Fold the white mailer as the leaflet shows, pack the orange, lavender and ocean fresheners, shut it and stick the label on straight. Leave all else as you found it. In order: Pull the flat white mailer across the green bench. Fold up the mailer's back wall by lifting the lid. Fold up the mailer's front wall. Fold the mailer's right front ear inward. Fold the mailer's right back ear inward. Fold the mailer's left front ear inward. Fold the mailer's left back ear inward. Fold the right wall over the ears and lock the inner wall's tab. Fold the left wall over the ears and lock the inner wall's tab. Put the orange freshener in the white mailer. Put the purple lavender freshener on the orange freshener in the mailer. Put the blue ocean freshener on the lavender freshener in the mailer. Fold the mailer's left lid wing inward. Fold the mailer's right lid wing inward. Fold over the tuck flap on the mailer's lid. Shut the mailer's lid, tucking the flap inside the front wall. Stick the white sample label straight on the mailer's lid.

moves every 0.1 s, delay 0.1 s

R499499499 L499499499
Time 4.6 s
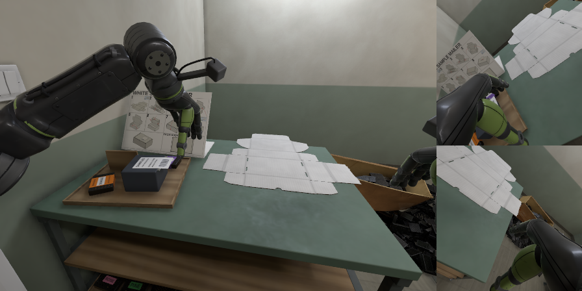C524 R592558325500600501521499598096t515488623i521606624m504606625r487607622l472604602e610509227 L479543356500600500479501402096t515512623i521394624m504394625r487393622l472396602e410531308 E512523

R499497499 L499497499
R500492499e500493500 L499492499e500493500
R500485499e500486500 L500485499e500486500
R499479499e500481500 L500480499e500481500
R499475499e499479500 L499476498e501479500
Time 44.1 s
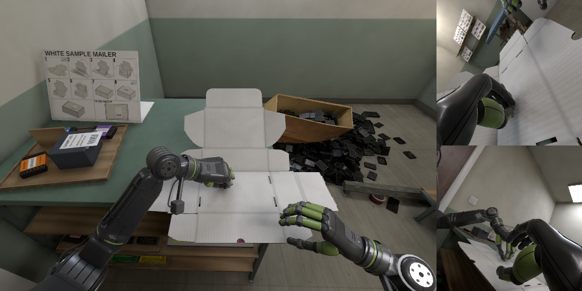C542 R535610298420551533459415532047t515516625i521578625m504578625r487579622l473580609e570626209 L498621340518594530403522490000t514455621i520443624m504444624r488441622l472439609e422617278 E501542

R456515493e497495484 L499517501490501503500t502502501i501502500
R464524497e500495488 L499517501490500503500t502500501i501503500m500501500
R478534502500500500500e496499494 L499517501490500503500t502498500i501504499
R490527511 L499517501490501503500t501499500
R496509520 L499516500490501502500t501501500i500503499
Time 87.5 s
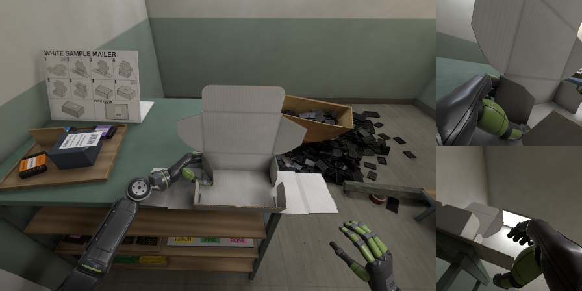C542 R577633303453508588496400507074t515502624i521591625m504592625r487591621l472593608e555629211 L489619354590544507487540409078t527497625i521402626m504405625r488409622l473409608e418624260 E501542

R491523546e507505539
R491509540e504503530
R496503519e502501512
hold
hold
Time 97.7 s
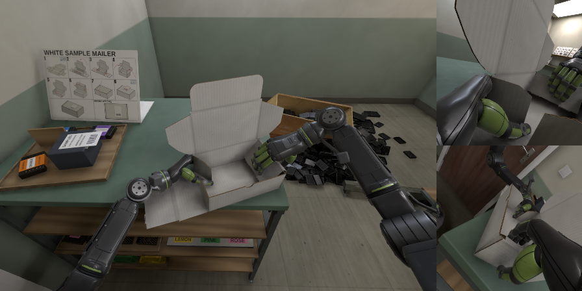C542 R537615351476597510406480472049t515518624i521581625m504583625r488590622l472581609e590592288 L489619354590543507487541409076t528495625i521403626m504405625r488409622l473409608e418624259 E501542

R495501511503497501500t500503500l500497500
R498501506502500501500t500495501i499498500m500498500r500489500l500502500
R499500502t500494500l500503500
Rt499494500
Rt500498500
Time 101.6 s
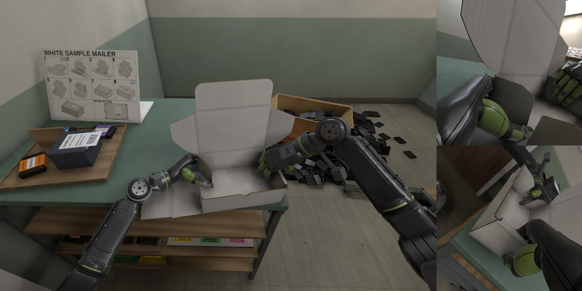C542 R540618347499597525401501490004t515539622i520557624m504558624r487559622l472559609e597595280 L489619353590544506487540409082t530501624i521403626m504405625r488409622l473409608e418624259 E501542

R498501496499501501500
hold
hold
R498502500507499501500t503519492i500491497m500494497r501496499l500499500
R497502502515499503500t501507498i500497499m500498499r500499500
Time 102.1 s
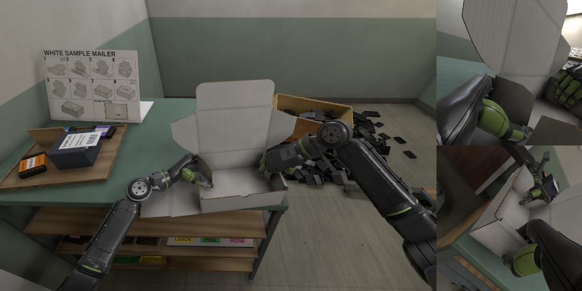C542 R540618345499597525400501492004t515539622i520557624m504558624r487559622l472559609e598595279 L489619353590544506487540409083t530502624i521403626m504405625r488409622l473409608e418624259 E501542

R497501503519499503500t500499500i500501500m500501500r500501500l500501500
R497502505519498503500t499500500
R497501506519498503500
R497501505518498503500t499503499i500499500
R498500502511499502500t500499501i501504502m500503502l500502500
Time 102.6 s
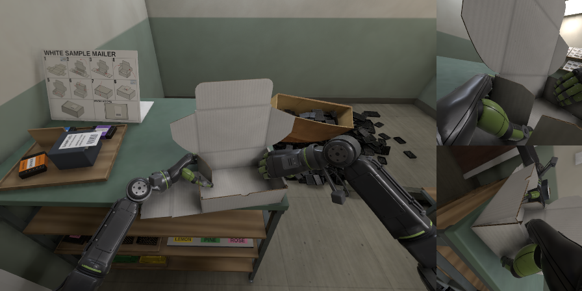C542 R539618348494584554401500489009t515535624i520558624m504559624r487560622l472560609e602600269 L489619353590543506487540409082t530501624i521403626m504405625r488409622l473409608e418624259 E501542

R499499501t500503499i501502501m500502501r500497500l500499500
Rt500508498i501500500m500500501
Rt499499500i501500500m500499500r500502500l500502500
R499500500
R499503500
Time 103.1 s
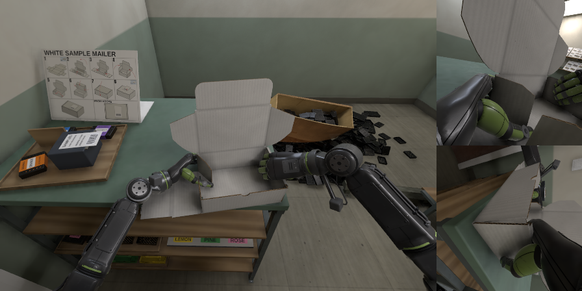C542 R539618350493578562401500488010t516534624i521560625m504560625r487558622l472560609e603602266 L489619353590543506487540409082t530501624i521403626m504405625r488409622l473409608e418624259 E501542

R499506500
R500507500
R500509500
R501511500
R501513500
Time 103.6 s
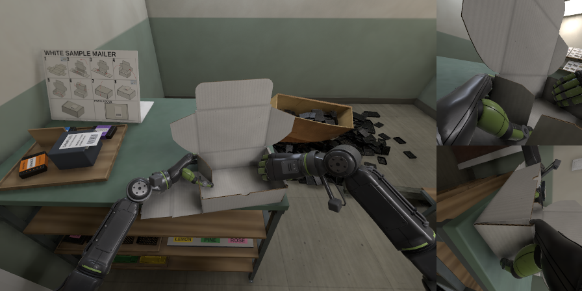C542 R538619350492578562401499488013t514532624i521561625m504560625r487561622l472563609e603602266 L489619354590543507487540409082t530501624i521403626m504405625r488409622l473409608e418624259 E501542

R501515500501499500500
R501515500t501502500
R501515501
R502515501t502503500
R502516501
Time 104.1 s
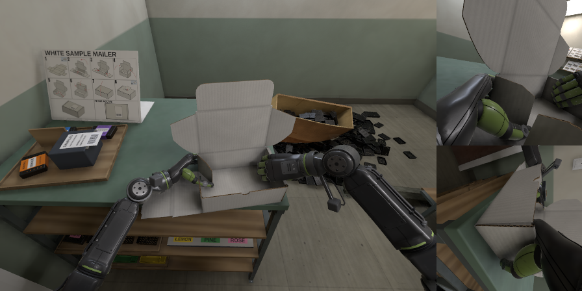C542 R538620350492579560401499488014t514531625i521561625m504560625r487561622l472563609e603602267 L489619354590543507487541409081t530500624i521403626m504405625r488409622l473409608e418625260 E501542

Rt502504499
hold
hold
R501516501t502504499 L501501501
L500496502501499502500t492503500l500499500
Rt502505499 L496491503496495501500t498501500
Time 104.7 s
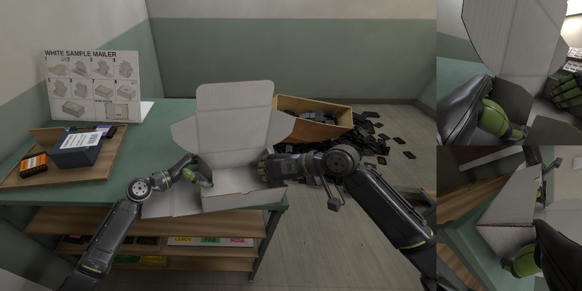C542 R538620350493580560401500489014t515532625i521561625m504560625r487561622l472563609e603602267 L489618354590544507487540409081t527500625i521403626m504405625r488409622l473409608e418624260 E501542

L492487504492491499500t504500500i500499500m500499500r500499500
L491484504490489498500i500501500
L488484504488489498500i500502500
Rt502505499 L478487502487494495500
R501516501t502506499i499500500 L467491500488499491500t486501500i500499500r500495500l500495498
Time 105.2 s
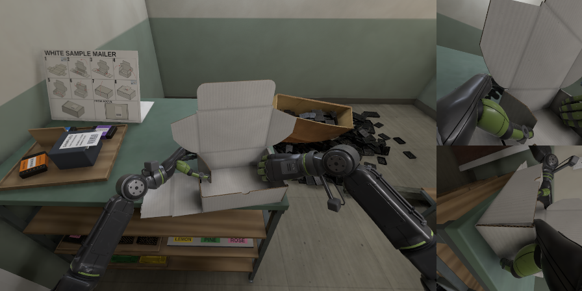C542 R538620350493580560401500489013t515532625i521561625m504560625r487561622l472563609e603602267 L483611355589543514503523403082t529501625i521404626m504405625r488408622l473408608e417624259 E501542

L468494497492500491500i500499500
Rt503506499 L473496496496500494500
L477497495498499495500
Ri501500500 L478497494498498497500
L480493488499496505500
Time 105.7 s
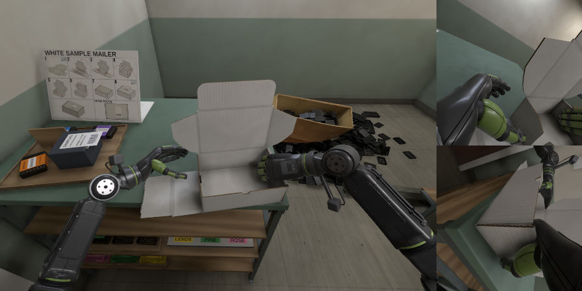C542 R539620350493580560401500489013t515532625i520561625m504560625r487561622l472563609e603602267 L468608352594532511507512401083t515502625i521403626m504404625r488403622l473403606e408622254 E501542

L481490482501494513500
L482489479502493517500
L484490478501493517500t500496500i500503500m500504500r500504500l500504502
Rt502507498 L488495474500496510500
L494501469500501503500i500503500r500504500
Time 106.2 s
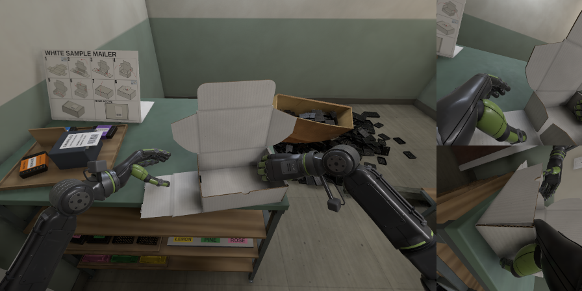C542 R539620350493580560401500489013t515532625i521561625m504560625r487561622l472563609e603602267 L457603341582553522516516403079t515500625i521405626m504406625r488405622l473405607e398618245 E501542

L496505467501512501500t500501500i501500500m500501500e480486471
Ri499500500 L496505468503522500500t500495500i500501500m500502500
L495504470504526500500t499499500i500502500m500501500
R501517501 L495503469505525500500t500495500m500502500e487488490
L496502467513514502500t500501499m500499500
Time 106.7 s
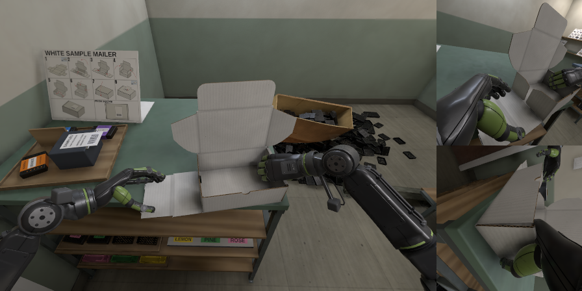C542 R539620350493580560401500489013t515533625i520561625m504560625r487561622l472563609e603602267 L454606321584555499485521403073t515496625i521408626m504409625r488408622l473407608e386610232 E501542

Ri501500500 L497503464523502503500t500501500
Rt503507498 L498504462526495503500m500499500
L497506463527492503500
L496515469527492504500
L497524476527493504500
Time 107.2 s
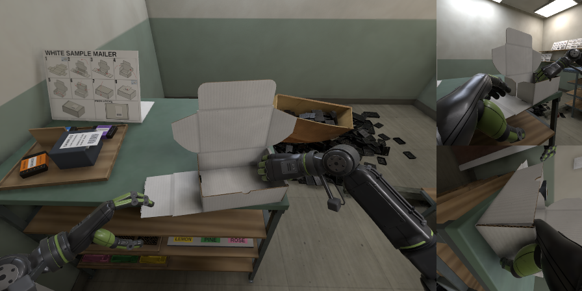C542 R539620350493580560401500489013t515533624i521561625m504560625r487561622l472563609e603602267 L451608302579556525483559421074t515497625i521409626m504409625r488408622l473407608e401613203 E501542

L499531488527493503500e559506474
L499536498527493503500e540505490
L499539504527493504500e527508503
Rt502507498 L500539507527492504500e521512511
L500538508527492504500e523517521
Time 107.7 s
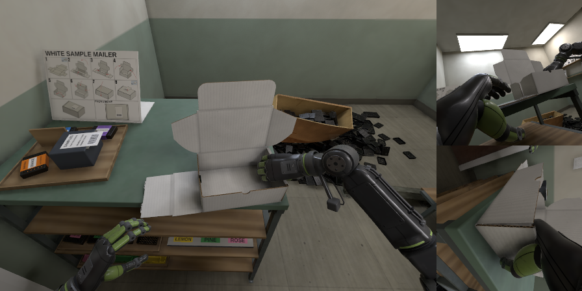C542 R539620350493580560401500489013t515533624i521561625m504560625r487561622l472563609e602602268 L449626299569538561487590458074t515497625i521409626m504409625r488408622l473407608e429617191 E501542

Ri499500501 L500537510525493504500e524519529
L502530519515495503500e514517532
L503520528505498501500e502514530
L504511533
L504504534
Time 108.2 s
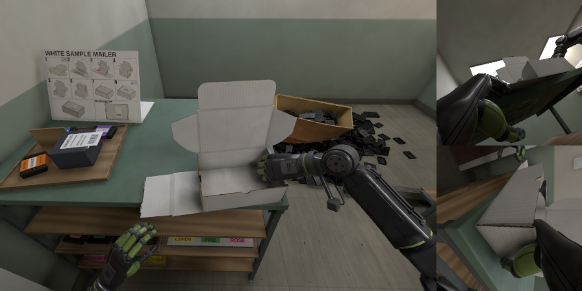C542 R539620350493580560401500489012t515533624i520560626m504560625r487561622l472563609e602602267 L449641309562520576486598486074t515497625i521409626m504409625r488408622l473407608e437626206 E501542

Rt503508498i501501500 L502500522
L501500508
hold
hold
Ri501501499
hold
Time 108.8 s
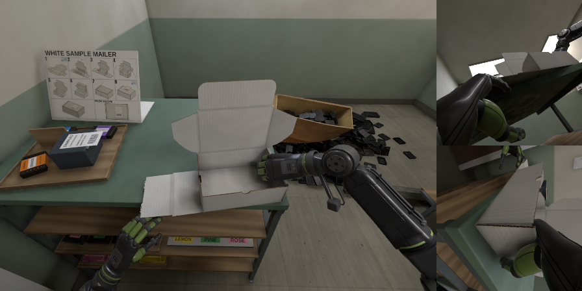C542 R539620350493579560401500489012t515533624i521560626m504560625r487561622l472563609e603602267 L450641316562520576486598485074t515497625i521409626m504409625r488408622l473407608e436629214 E501542

Rt502507498 L501500502
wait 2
Ri500500501
hold
L500498502
L499489502499502500500
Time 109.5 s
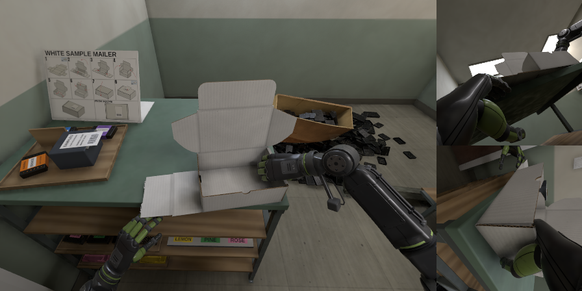C542 R539620350493580560401500489012t515533624i521560625m504560625r487561622l472563609e603602267 L450641316562520576486598485074t515497625i521409626m504409625r488408622l473407608e437629214 E501542

L498479503498504501500
L497473503498504501500
Ri499501500 L497473504498504500500e484496495
Ri499501501 L501473506498506501500e475496498
L505472507498508502500e473496503
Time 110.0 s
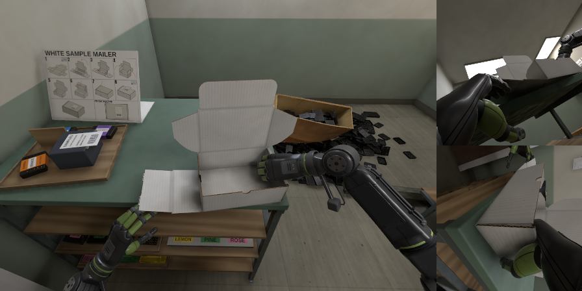C542 R539620350492579560401499488012t515533624i521560625m504560625r487561622l472563609e602602267 L449630316566523572484597483073t515497625i521409626m504409625r488408622l473407608e431628212 E501542

L507471508498509502500
Ri501502501 L507473509497508502500t500497499i500504499m500505500r500504500l500504501
L508477509497507503500t500497500i500508500m500505500
L509481509498505504500t500496500i500504500m500505500r500504500l500505501
R500517500i501503500 L510483510498504504500t500498500m499500500r500505500l500504500
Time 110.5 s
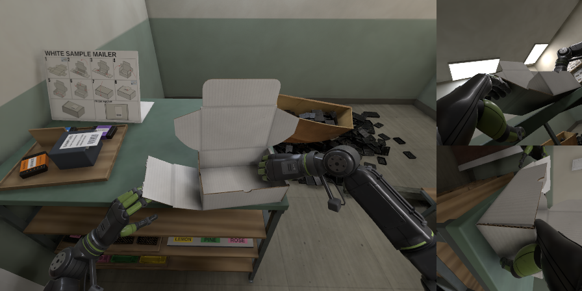C542 R539620350492579561401499488012t515533624i520559626m504560625r487561622l472563609e603602267 L452616319575529560477596482067t515495624i521413625m504414625r488411622l473410609e418626216 E501542

L510483511497504503500t500492500i500503500m500501500
L510483510497505503500t501482499i500508500m500504500
Rt501508499i502503501 L510483510497505504500t501474497i500513499m500508499e477493518
L513484512497508505500t500503500i500498500m500501500
L515486514496511507500m500497501
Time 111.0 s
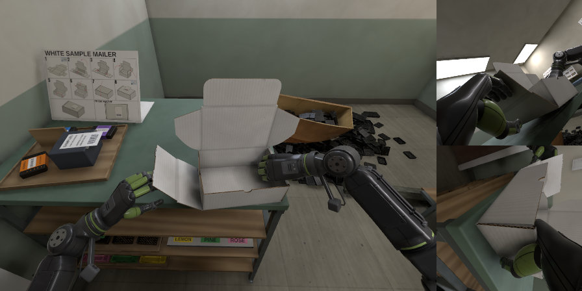C542 R539620350492579561401499488012t516533624i521560625m504560625r487561622l472563609e603602267 L458606324578537551469593480041t516478624i521423625m504420625r488416622l473414609e408624224 E501542

Rt501507498 L516487515496512507500t499516501m500494501
L516487515496512507500i500494500m500497500
Rt500507498 L518490513497511505500m500499500
L520493513499511503500i500496500
Rt500507498i501503501 L522494513499511502500i500496500m500501500
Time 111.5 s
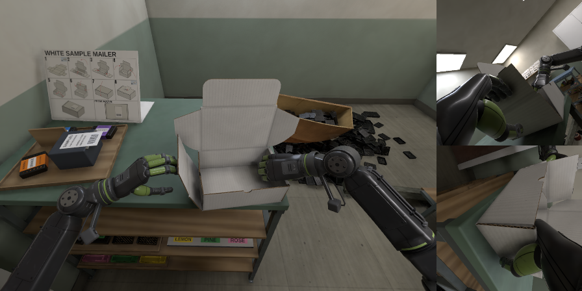C542 R539620350492579561401499488012t516533625i521560625m504560625r487561622l472563609e603602266 L467600329581549531454587483058t515490624i521418626m504416625r488416622l473414609e398618245 E501542

L523494513499511502500
L523497512500510502500
L523500511500509501500
L522503509499505503500i500499500
L519506507499501506500
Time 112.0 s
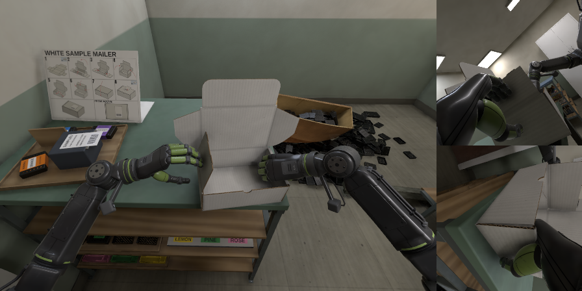C542 R539620350493579561401499489012t516533625i521560625m504560625r487561622l472563609e603602266 L479598335584552513449585492059t515490624i521415625m504417625r488416622l473414609e403616263 E501542

Ri501504501 L514507505499500509500i500502500m500497501
Rt499506497 L509505503498500512500m500497501
Ri501504502 L507505503498499513500i500502500e487485512
L507505503498499513500m500498501
Rt500507498i501505502 L507507503497500514500
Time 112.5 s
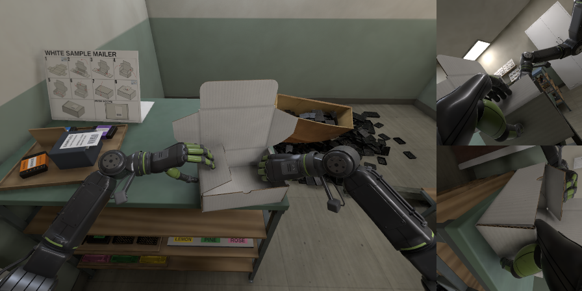C542 R539620350493579561401500489012t515533624i521559625m504560625r487561622l472563609e603602266 L485601336574566511435575491058t515490624i521416626m504417625r488416622l473414609e402612270 E501542

L507510504497500514500
L505512504498500511500t500499500
Ri501507501 L503513503499500507500r500504500l499503500
L502509503500500508500t500493500i500503500m500502499r500505500l499505500
Rt501508499i501508502 L502504504499500510500t500492500i500504500m500503499r500505500
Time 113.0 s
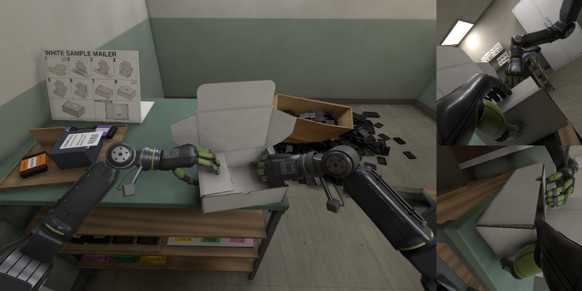C542 R539620350494579561401501490012t514532624i521559625m504560625r487561622l472563609e603602267 L487606337559580508420559488060t515490624i521416625m504415626r488416622l473415609e399606276 E501542

Rt501509499 L501501504499499511500i500505500m500503499
L501501503500499512500t500494500i500505500m500503500r500503500l500502500
L502502504502498513500t499495500i500505500m500503500r500503500
Ri501508501 L502505504504497514500t499495499i499506499m500503500r500503500l500503500
L502507504505497513500t499495499m500503500r500503500
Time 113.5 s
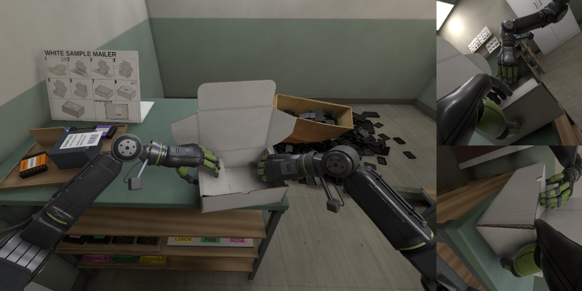C542 R539620350494579561401501490012t515533625i521560625m504560625r487561622l472563609e603602267 L486608338540591510410541487050t516484624i522419626m504419625r488422622l472420609e399601282 E501542

L502508504505498512500i499506499m500503500r500503500l500503500
L502510504505498512500t499496500
Rt502508498i501506502 L502511504504499512500i500505500m500502500r500502500l500503500
L502511503503499511500t500496500m500502500r500502500
Ri501505502 L501511502503499510500t500496500i500504500m500502500r500502500l500502500
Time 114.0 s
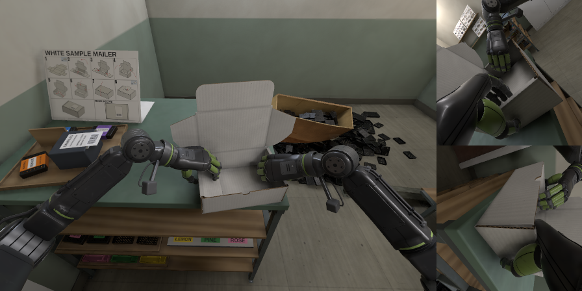C542 R539620350495579561400501490013t514533625i521562625m504560625r487561622l472563609e603602267 L486612340518596520403521486041t515480624i521424625m504423625r488426622l472424609e400597286 E501542

L501510502503500509500t500496500i500504500m500502500r500502500l500502500
Rt502508497 L501509502502500507500t500495499i500505500m500502500r500502500l500502500
L501506502501500504500t500494499i500506500m500503500r500503500l500503500
L501503501500500502500t501493499i500506500m500503500
L501501501t501492499m500503500r500502500l500502500
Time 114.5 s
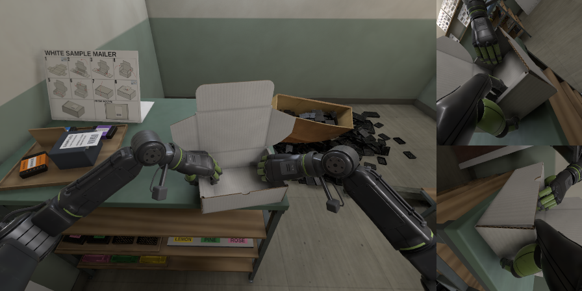C542 R538620350494579561401501490013t515532624i521561625m504560625r487561622l472563609e603602267 L485617340504597524401507486034t515476624i521428625m504426625r488429622l472427609e401596288 E501542

Lt501494500r500502500l500502500
Lt500497500i500502500r500502500l500502500
Rt502509498 Lt500496499i500503499m500501500
L501501500499500501500t501487496i500508498m500503499
Rt502510498i500505502 L500502499499500502500t502486496
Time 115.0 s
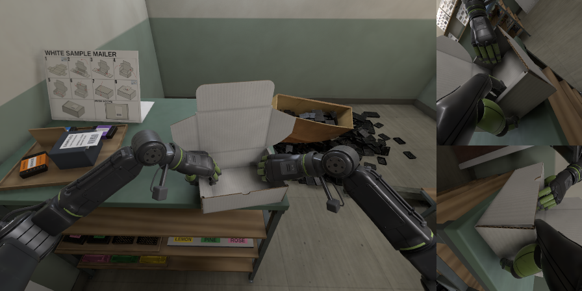C542 R538620350494579561401500490013t515532624i521561625m504560625r487561622l472563609e603602267 L485617340503597524401506486029t515474624i521430625m504429625r488433622l472430609e402596288 E501542

L500502499500499502500t502485496i500509498m500504499r500502500l500502500
L500502498500499503500t502485496i500509498
Rt503510497i501505501 L499503498499500503500t502484496i499511498m500504500
L498503498499500503500t502483495i499513497m500505499r500504499l500502500
Lt502483495i500514497
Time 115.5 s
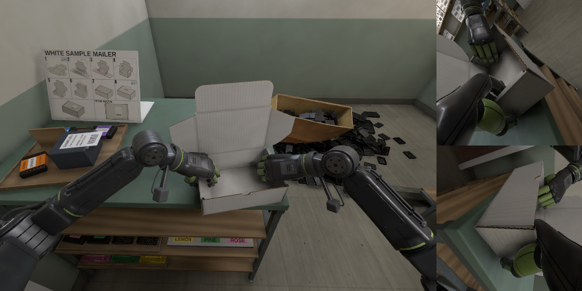C542 R538620350494579561401500489013t515533625i521561626m504560625r487561622l472563609e603602267 L484617339498597524401502485023t515470623i521431625m504432624r488434622l473432609e401595289 E501542

L499504500t503482494i500515496m500505498r500504499
Ri501504500
Ri501503500 Lt503480493m500505498r500504499
Rt503508498
Lt503478492i500516495m500506498
Ri501502501
Ri501501501 Lt503476491i500517495r501504499
